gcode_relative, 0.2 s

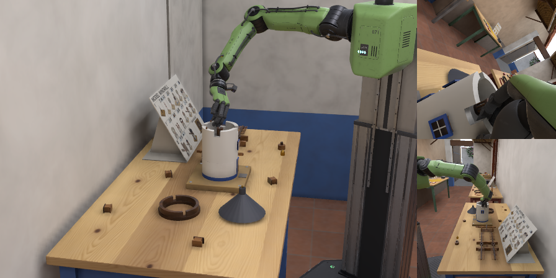R 440 -428 1006, 47 -1 -88, 44 87 22, 10, tips 15 33 124, 24 57 125, 6 58 125, -10 43 56. Base. Camera 1884 894 1643, -69 -65 -34, -68 73 0

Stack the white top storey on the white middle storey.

G91 G1 X0.0 Y0.0 Z0.0 A0.0 B0.0 C0.0 S11.3
M100 (thumb) -1.0 -11.1 2.1
M100 (index) 1.0 5.2 1.1
M100 (middle) 0.1 7.2 2.1
